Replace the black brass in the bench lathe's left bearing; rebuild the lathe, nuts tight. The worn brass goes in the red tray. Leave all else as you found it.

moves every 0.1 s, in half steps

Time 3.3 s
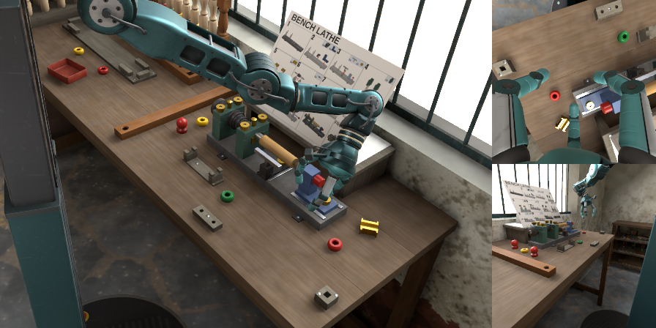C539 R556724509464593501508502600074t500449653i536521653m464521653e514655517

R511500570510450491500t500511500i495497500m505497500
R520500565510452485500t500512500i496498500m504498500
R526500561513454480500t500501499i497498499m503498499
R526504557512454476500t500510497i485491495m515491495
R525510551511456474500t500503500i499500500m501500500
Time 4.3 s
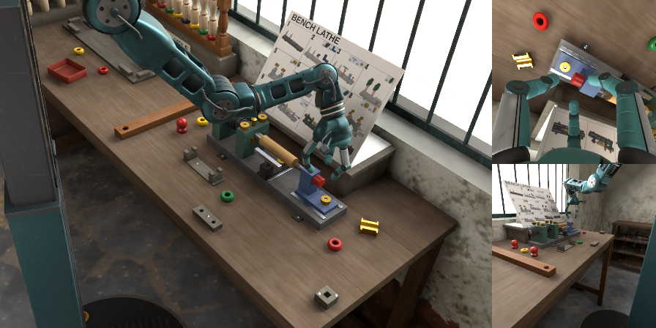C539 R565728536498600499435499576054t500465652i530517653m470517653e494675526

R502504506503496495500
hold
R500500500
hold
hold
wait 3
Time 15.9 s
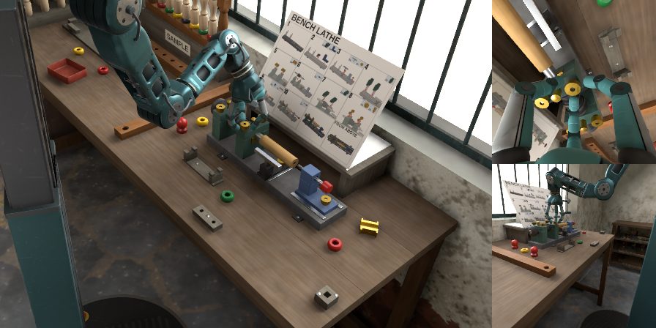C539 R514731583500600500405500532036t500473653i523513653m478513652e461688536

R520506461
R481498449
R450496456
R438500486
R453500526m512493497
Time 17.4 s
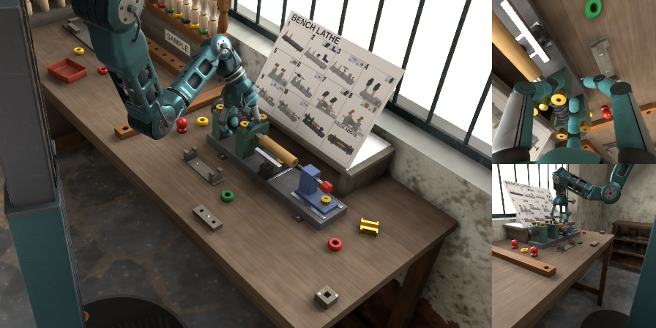C539 R507730577501600501405501531037t500474652i523513653m476514653e457692528

R473502530m504498499
Rm500500501
Rm499501501
hold
hold
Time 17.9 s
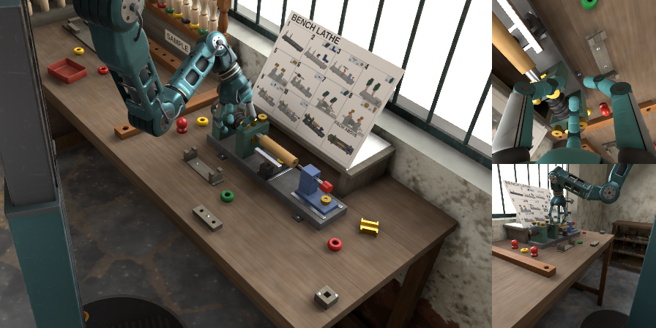C539 R505731580500600500405500531036t500474652i523513653m478513653e456691530

hold
R513502525
R530502546
R550500536t500499501
R568498527t500497502
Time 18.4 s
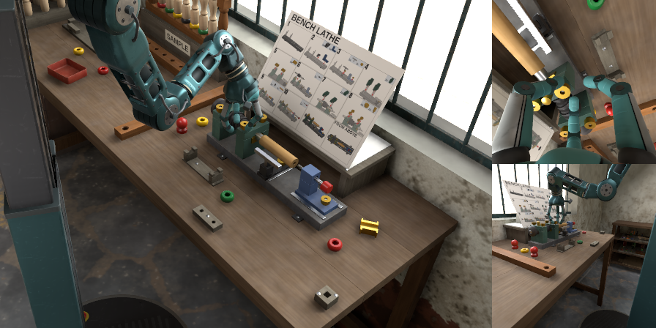C539 R511730582501600500405501533037t500472653i523513653m478513653e460689535

R554502499
R520506461
R479498448
R448494456
R438500486m509495497
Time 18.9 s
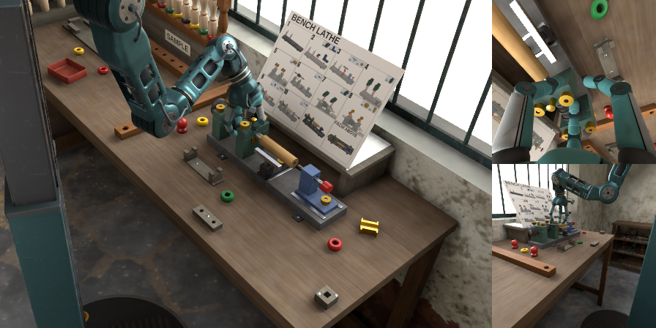C539 R510731576500600500405500531041t500473653i523513653m472516654e458691529

R453500526m512493496
R487502556m504498499
R521504560t500500499m501500500
R548502536m499501501
R565496525
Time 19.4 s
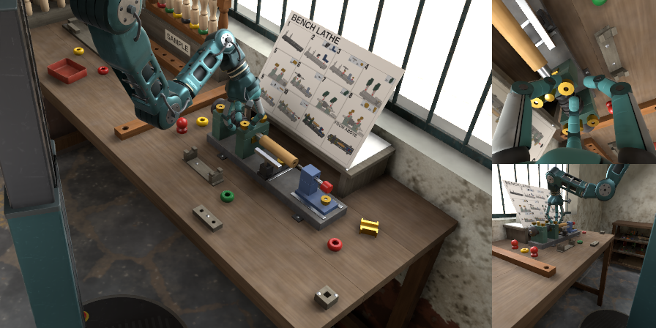C539 R512730583501600500405501532038t500471653i523513653m478513652e460689535

R544504486t500506499
R516502454t500502500
R478498446
R451496458
R441500490m510494497
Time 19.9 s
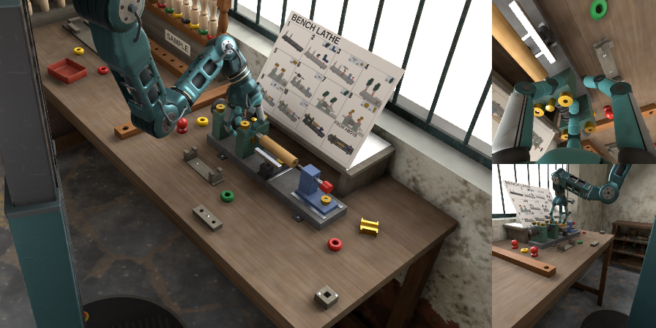C539 R509731575500600500405500531040t500474652i523514653m472516654e458691529

R456500527m512493496
R488502553m504498499
R521502559m501500500
R548500536m499501501
R565496525
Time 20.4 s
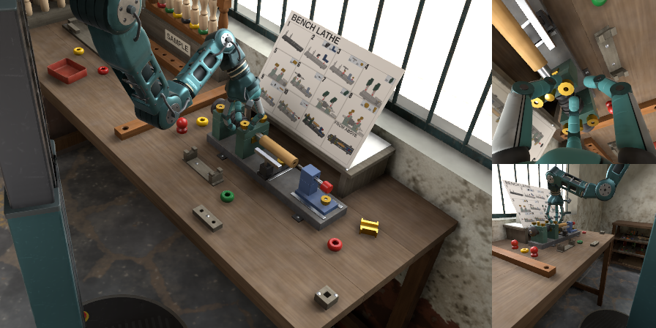C539 R510730583501600500405501533039t500469654i523514653m478513652e460689535

R544504486
R515502456
R478498446
R453498457m502499499
R441502490m510494497
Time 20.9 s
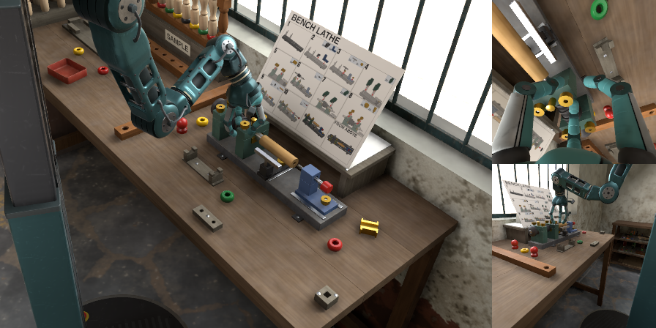C539 R509731576500600500405500531041t500474653i523514653m472516654e458691529

R454500528m512493496
R488500553m504498499
R521502559m501500500
R548500536m499501501
R565498525
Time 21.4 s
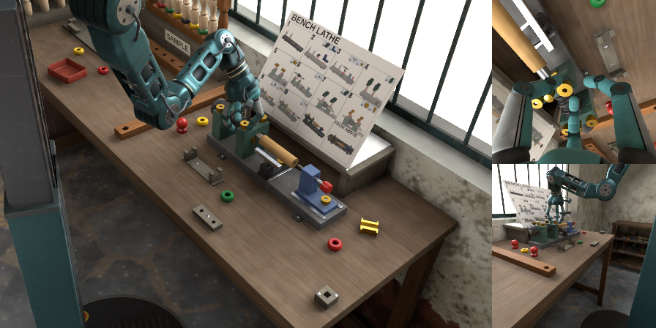C539 R510730582501600499406501533039t500470654i523514653m478513652e460689535

R547504491
R517504458
R479498448
R451496458m502499499
R440500488m510495497
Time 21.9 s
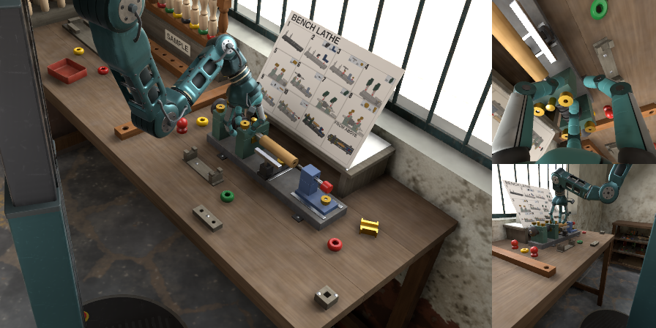C539 R509730576500600500405500531041t500474653i523514653m472516654e458691529

R456500527m512493496
R488502553m504498499
R521502559m500500501
R548500536m499501501
R565496525
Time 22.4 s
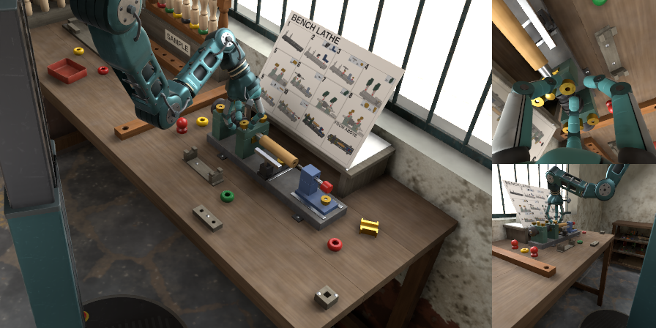C539 R512730583501600500405501532038t500472653i523514653m478513653e460689535

R543506484
R516502454
R478498446
R451496458
R443500491m510494497
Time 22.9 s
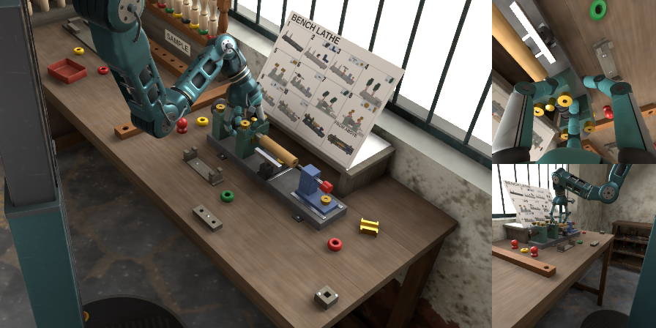C539 R509730575500600500405500531040t500474653i523514653m473516654e458691529

R456502529m511494497
R489504555m503498499
R521502559
R548498536m499501500
R565496525
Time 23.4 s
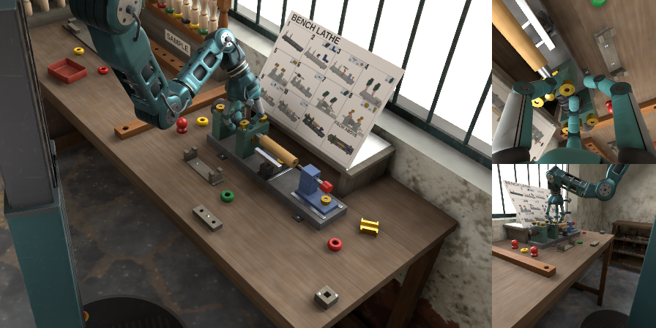C539 R510730582501600500405501533038t500470653i523514653m478513652e460689535

R544506487
R517504456
R478498446
R451496458
R443500489m510494498
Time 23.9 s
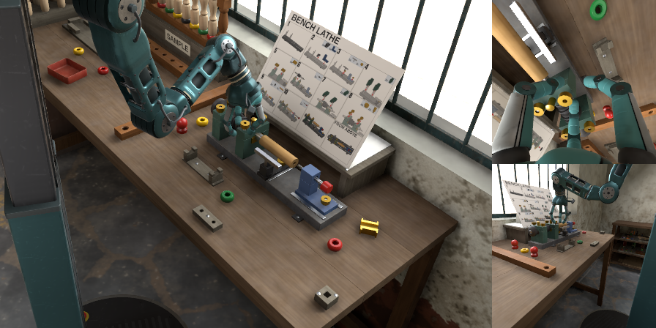C539 R511730576500600500405500531043t500474653i523514653m469518654e458691529

R455500525m511494497
R476502532m503498499
hold
Rm499501501
R499498496
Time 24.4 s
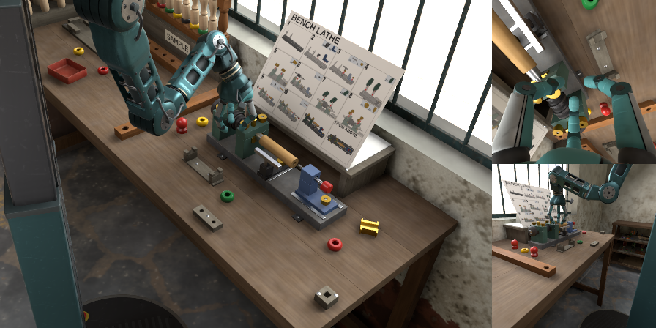C539 R505730580500600500405500531036t500474652i523514653m478513652e456691530

R500498500
R513500523
R529502544
R549500534
R565498525t500496502
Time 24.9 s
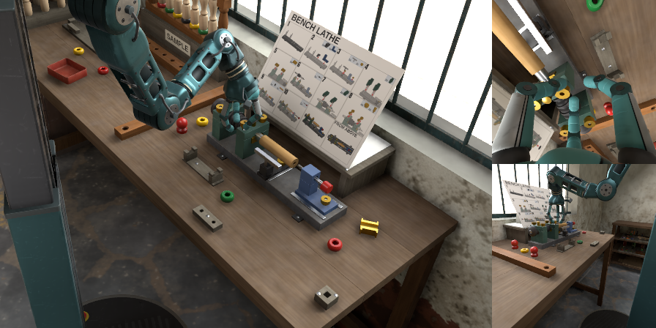C539 R511729582501600500405501532036t500475652i523514653m477513653e460689535

R554504501t500495502
R522508460
R481500447t500500499
R448494456
R436498487t500501500m509495497
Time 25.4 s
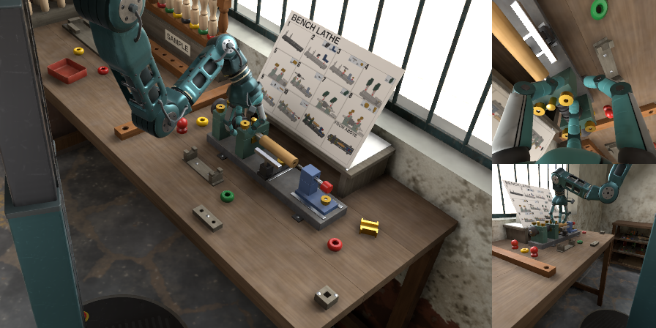C539 R509730575500600500405500531041t500473652i523514653m472516654e458691529

R454500528m512493496
R491502555m504498499
R521502559m501500500
R533500534500504500500m499501501
R538498523506504498500t500497501
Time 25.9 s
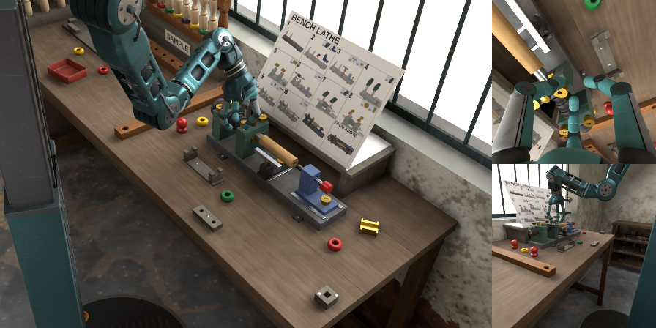C539 R508729581500600498406501534035t500475652i523514653m478513652e459689535

R536502519504504499500
R525506507501504502500
R514502498500504500500
Rt500501500
R499496490502500499500
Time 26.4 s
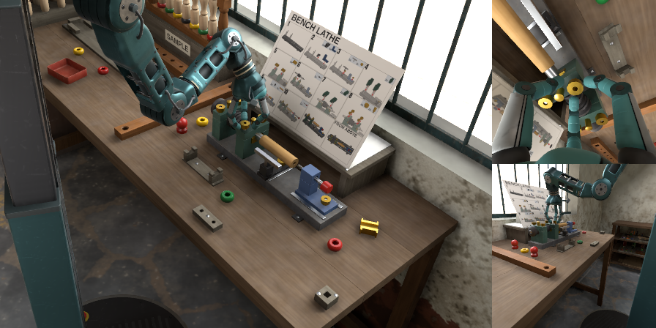C539 R514730583500600500407501537036t500473653i523514653m478513653e462688536

hold
hold
hold
hold
hold
